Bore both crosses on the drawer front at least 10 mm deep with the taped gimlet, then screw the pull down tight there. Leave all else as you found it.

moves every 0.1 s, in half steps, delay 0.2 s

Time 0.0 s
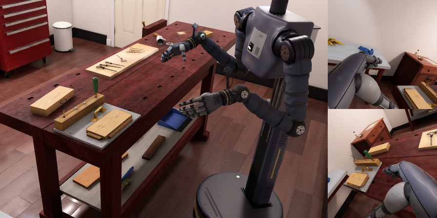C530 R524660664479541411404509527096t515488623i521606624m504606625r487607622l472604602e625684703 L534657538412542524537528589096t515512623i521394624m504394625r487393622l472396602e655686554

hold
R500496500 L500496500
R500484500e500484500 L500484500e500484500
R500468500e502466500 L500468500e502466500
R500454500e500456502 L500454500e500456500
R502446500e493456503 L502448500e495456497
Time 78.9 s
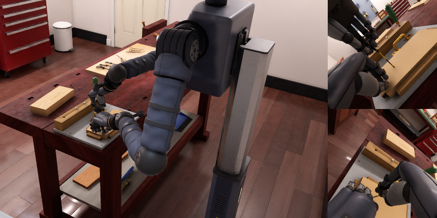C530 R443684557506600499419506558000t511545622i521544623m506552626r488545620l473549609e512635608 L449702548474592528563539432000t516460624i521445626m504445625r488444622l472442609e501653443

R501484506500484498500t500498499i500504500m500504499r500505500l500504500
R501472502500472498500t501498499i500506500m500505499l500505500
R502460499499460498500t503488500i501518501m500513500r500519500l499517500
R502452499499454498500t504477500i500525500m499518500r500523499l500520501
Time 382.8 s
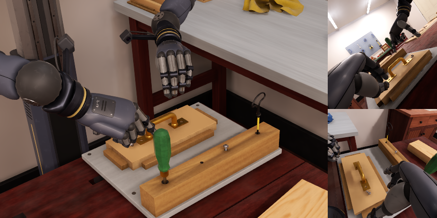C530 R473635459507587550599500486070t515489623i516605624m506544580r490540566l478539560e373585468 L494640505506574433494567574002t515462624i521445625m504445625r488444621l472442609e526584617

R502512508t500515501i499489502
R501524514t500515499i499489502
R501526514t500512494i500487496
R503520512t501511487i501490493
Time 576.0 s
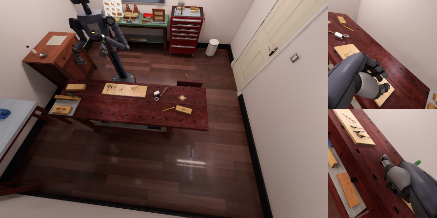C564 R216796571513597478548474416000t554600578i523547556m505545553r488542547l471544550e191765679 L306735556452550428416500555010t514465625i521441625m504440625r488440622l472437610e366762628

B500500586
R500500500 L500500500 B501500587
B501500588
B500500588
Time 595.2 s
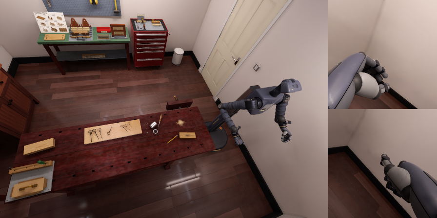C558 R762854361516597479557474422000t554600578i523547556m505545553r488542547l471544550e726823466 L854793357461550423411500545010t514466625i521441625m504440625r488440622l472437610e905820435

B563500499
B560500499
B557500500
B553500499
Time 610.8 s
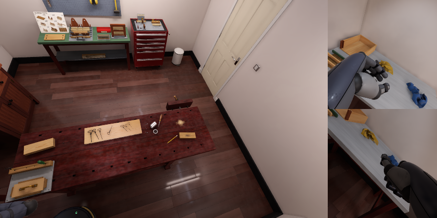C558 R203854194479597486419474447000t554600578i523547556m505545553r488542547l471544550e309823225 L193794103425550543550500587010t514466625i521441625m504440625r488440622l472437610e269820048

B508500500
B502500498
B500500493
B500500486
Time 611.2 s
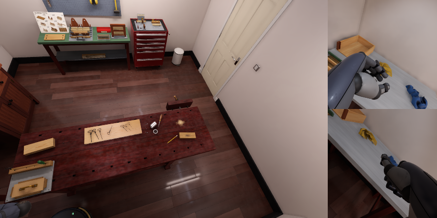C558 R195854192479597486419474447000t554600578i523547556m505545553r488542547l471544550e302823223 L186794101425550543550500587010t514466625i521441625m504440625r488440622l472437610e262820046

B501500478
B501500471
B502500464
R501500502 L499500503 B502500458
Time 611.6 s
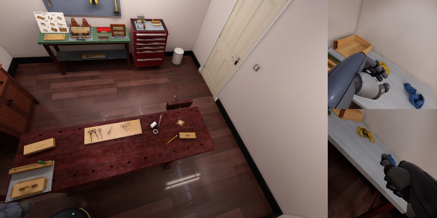C558 R198854196478597486417474450000t554600578i523547556m505545553r488542547l471544550e305823223 L185793105427550546553500585010t514466625i521441625m504440625r488440622l472437610e258820047

B502500452
B502500447
R501500502 B502500441
B503500436
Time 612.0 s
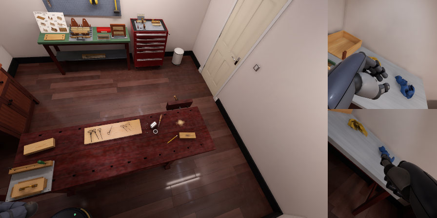C558 R204854208477597489412474461000t554600578i523547556m505545553r488542547l471544550e314823221 L180793120433550555563500578010t514466625i521441625m504440625r488440622l472437610e246821053

B503500432
L501500502 B503500428
B503500424
B504500421
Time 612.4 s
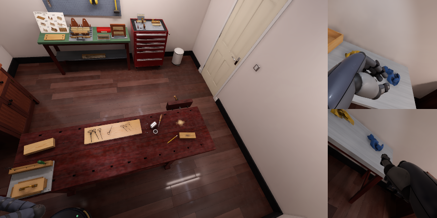C558 R218854225475597494406474478000t554600578i523547556m505545553r488542547l471544550e328823217 L177793142444550566577500564010t514466625i521441625m504440625r488440622l472437610e229820064

B504500419
B504500417
B503500415
R503500501 B503500414
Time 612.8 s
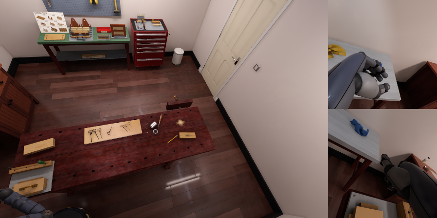C558 R238854241474597500403474501000t554600578i523547556m505545553r488542547l471544550e343823208 L180793170461550577589500545010t514466625i521441625m504440625r488440622l472437610e212821083

L503498501 B504500414
B504500415
B504500416
B504500418
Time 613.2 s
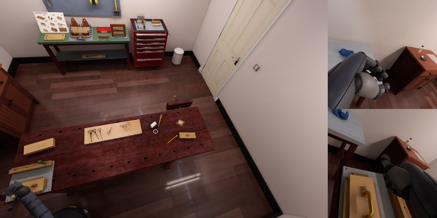C558 R264854253475597506407474525000t554600578i523547556m505545553r488542547l471544550e358823194 L189793199482550585598500520010t514466625i521441625m504440625r488440622l472437610e198821107

B504500421
B503500423
B503500427
B503500431
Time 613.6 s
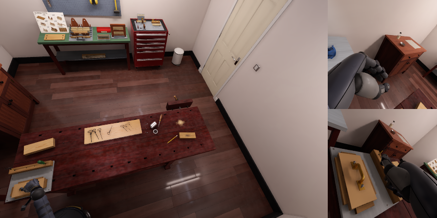C558 R291854258477597512416474547000t554600578i523547556m505545553r488542547l471544550e367823178 L205793225504550586600500496010t514466625i521441625m504440625r488440622l472437610e191821132

L499500498 B503500436
R497500499 B503500440
B503500446
B502500451
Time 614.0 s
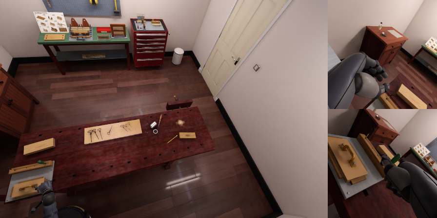C558 R314854257480597517427474564000t554600578i523547556m505545553r488542547l471544550e372823163 L224793242522550584597500475010t514466625i521441625m504440625r488440622l472437610e190821155

B502500457
R500498500 B502500464
B501500471
R498500501 L497500499 B501500478
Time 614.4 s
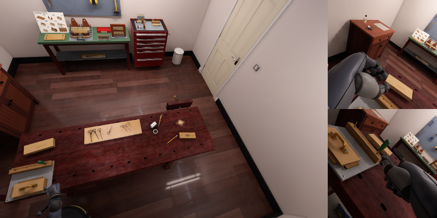C558 R330854253483597520438474574000t554600578i523547556m505545553r488542547l471544550e373823151 L238793252534550580592500461010t514466625i521441625m504440625r488440622l472437610e193821171

B501500485
R497500499 L496500498 B501500492
L497500499
hold
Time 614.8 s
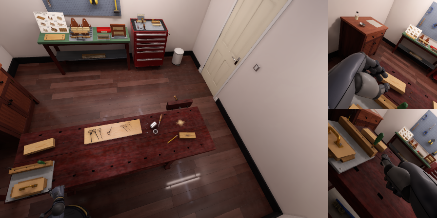C558 R338854251484597521443474578000t554600578i523547556m505545553r488542547l471544550e373823146 L246793256540550577589500454010t514466625i521441625m504440625r488440622l472437610e194821178

hold
R491474518491502518500 L503520493497512514500t501501500m500499500r500499500
R480444538483504539500 L505544487494524531500t501502500i500498500m500498500r500498500l500499500
R471420556474504554500 L507564483491534547500t500502500
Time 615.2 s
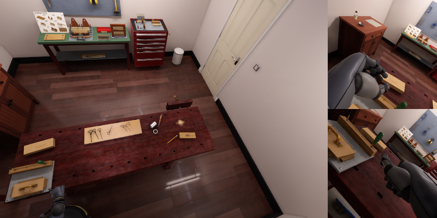C558 R338854251485597521444474578000t554600578i523547556m505545553r488542547l471544550e373823146 L246793256540550577589500454010t514466625i521441625m504440625r488440622l472437610e194821179

R462410565468504563500 L511576480490542556500t500502500i500498500m500498500r500498500l500498500e433464466
R456414574466506567500 L512582479489546558500e435458472
R449428577468506566500 L513584476489548558500t500502500i500498500m500498500r500498500l500498500e448462478
R437452582471506564500 L515584475488548560500e462468487
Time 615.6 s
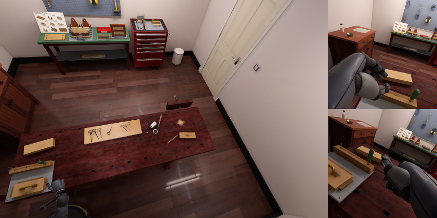C558 R330838261451587505457470585000t554600578i523547556m505545553r488542547l471544550e376828164 L248807252538567564572522434014t515468625i521439625m504438625r488438622l472436610e183816171

R425474585472506558500 L516582477488546560500t500502500i500498500m500498500r500498500l500498500e473472499
R415492592474506554500 L516580477490544556500e483478507
R408504595476506550500e421510576 L512574479491540550500t500502500i500499500e488484511
R403512596476506550500e441498572 L510560483492532542500t500501500
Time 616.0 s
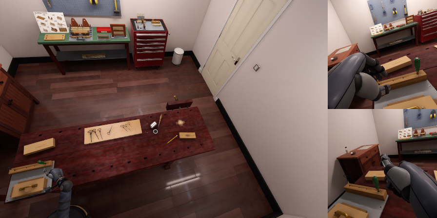C558 R316826278416554491474474593000t554600578i523547556m505545553r488542547l471544550e366832185 L251825246523586546530539413018t515470625i521437625m504436625r488436622l472434610e174809169

R404512593478506549500e458488573 L508542487494524531500
R410512589479506546500e465482573 L507522493497514517500
R418512581479508544500e462478572
R433512565482508534500e460478559
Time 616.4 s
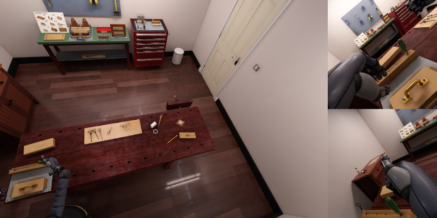C558 R295825299402516487484484597000t554600578i523547556m505545553r488542547l471544550e353832203 L252839242504592538495538408020t515471625i521436625m504436625r488435622l472433610e173806171

R451512548487506524500
R474506525494504512500
R492502506498502504500
R502502499
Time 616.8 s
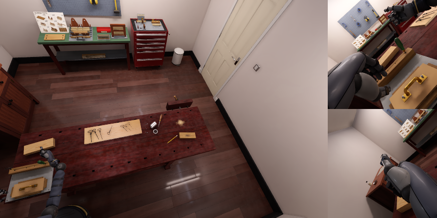C558 R280826313401488490491494599000t554600578i523547556m505545553r488542547l471544550e344827216 L252840242503593537492538408020t515471625i521436625m504436625r488435622l472433610e173806171

hold
hold
hold
hold
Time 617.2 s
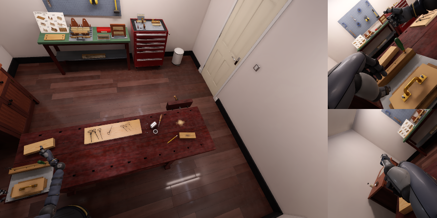C558 R279826314401486491492495599000t554600578i523547556m505545553r488542547l471544550e342827217 L253840242503593537492538408020t515471625i521436625m504436625r488435622l472433610e173806171

hold
L500502500
hold
hold
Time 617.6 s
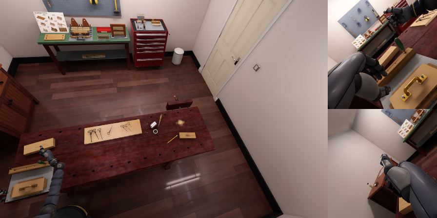C558 R279826314401486491492495600000t554600578i523547556m505545553r488542547l471544550e342827217 L252840242503593537492538408020t515471625i521436625m504436625r488435622l472433610e173806171

hold
R500504500 L500502500
R500514500e503514501 L502514499e500514500
R500528500e503532501 L502530499e500532500
R500542500e500544500 L500542500e499544498
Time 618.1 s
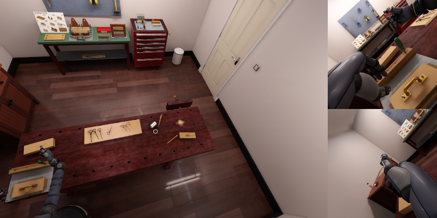C558 R279826314401486491492495600000t554600578i523547556m505545553r488542547l471544550e342827217 L252840242503593537492538408020t515471625i521436625m504436625r488435622l472433610e173806171

R500552500e497544499 L498550501e501546497
R500550500e497542499 L500550500e501544497
R500544500e498540501 L500546500e501542497
R499540498e500540500 L500540500e500540500
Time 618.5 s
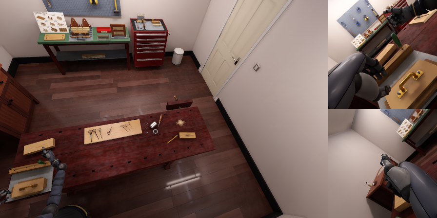C558 R279835314401486491492495600000t554600578i523547556m505545553r488542547l471544550e342835217 L252849242503593537492537408020t515471625i521436625m504436625r488435622l472433610e173815171

R499538498e500542500 L500538500e498540501
R500542500e500542500 L500540500e500542500
R500542500e500542500 L500542500e500542500
R500540500e500542500 L500540500e500540500
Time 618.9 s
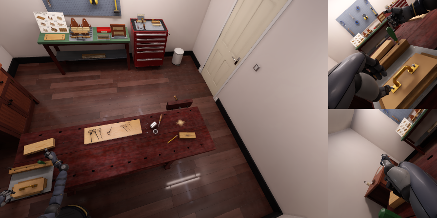C558 R279844314401486491492495599000t554600578i523547556m505545553r488542547l471544550e342844217 L252859242503593537492538408020t515471625i521436625m504436625r488435622l472433610e173824171

R500532500e504542499 L500532500e498538504
R502518499e504532499 L500518500e498528504
hold
hold
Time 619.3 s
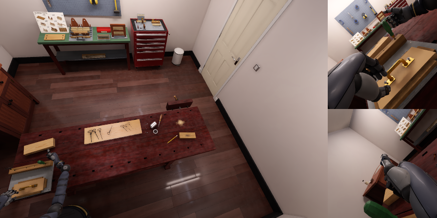C558 R279853314401486491492495599000t554600578i523547556m505545553r488542547l471544550e342853217 L252867242503593537492538408020t515471625i521436625m504436625r488435622l472433610e173833171

L501500497
hold
hold
Rt501500500i500500501m501500501r500499502l500499502
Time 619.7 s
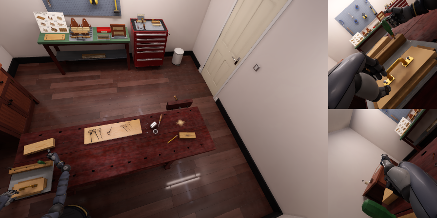C558 R279853314401486491492495599000t554600578i523547556m505545553r488542547l471544550e342855217 L252867242503593538492538408020t515471625i521436625m504436625r488435622l472433610e173834171

Rt505498501i499500520m500499523r501497522l501499518
R500500500t508497502i499518542m500517547r500511546l499515537
Rt508497502i500534544m500538553r499537554l497525536
Rt506497501i501534528m500541535l497522521
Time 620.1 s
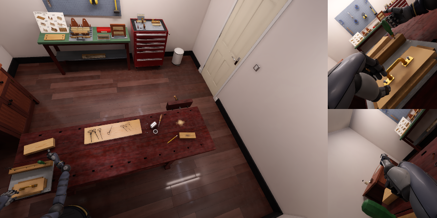C558 R279854314401486491492495600000t557599578i522544567m505541566r489538559l472541560e342855217 L252868242503593537492538408020t515471625i521436625m504436625r488435622l472433610e173834171

Ri501519508m500525512r499525512l498511506
Ri501507502m500510502r500510502l499506502
hold
hold
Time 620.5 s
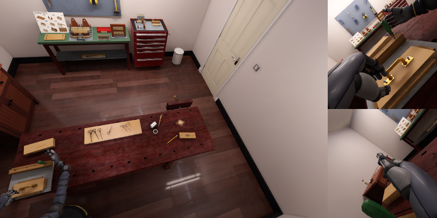C558 R279854314401486491492495600000t564596580i523578604m505582611r487575604l469565590e342855217 L252868242503593537492538408020t515471625i521436625m504436625r488435622l472433610e173834171

hold
R486498490503500501500
R470496482507500503500
R456494472508500504500
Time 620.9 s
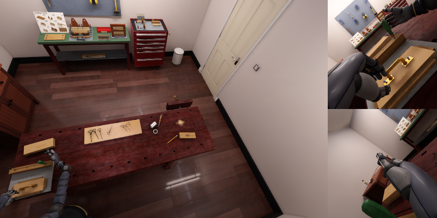C558 R279853314401486491492494599000t564595580i523580605m505584611r487578605l468569591e342855217 L252868242503593537492538408020t515471625i521436625m504436625r488435622l472433610e173834171

R452492465508500504500
R456494460507500503500
R461496461e496514469
R470498467e506510477
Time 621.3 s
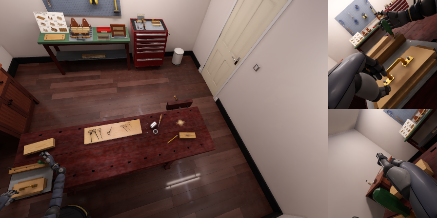C558 R270852308402484490492489599000t564595580i523580605m505584611r487578605l468569591e337857213 L252868242503593537492538408020t515471625i521436625m504436625r488435622l472433610e173834171

R479498476e506506484
R484500484e502504489
R488500489
R494500495
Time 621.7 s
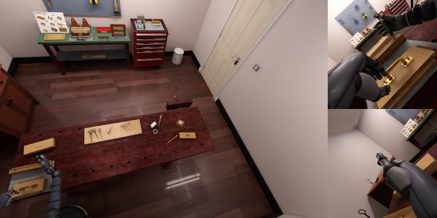C558 R264852301402484490492488599000t565595580i523580605m505584611r487578605l468569591e337859207 L252868242503593537492538408020t515471625i521436625m504436625r488435622l472433610e173834171

hold
R500500500
hold
Ri499489494m500488494r500488494l502491495
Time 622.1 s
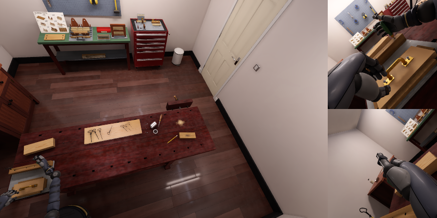C558 R263852300402484490492488599000t565595580i523580605m505584611r487578605l468569591e337859206 L252868242503593537492538408020t515471625i521436625m504436625r488435622l472433610e173834171

Ri499487493m500486492r500487492l502489493
Ri499488492m500486492r500487492l501490493
Ri500490491m500488490r501489490l501492492
Ri500491491m500490490r501490490l501493491
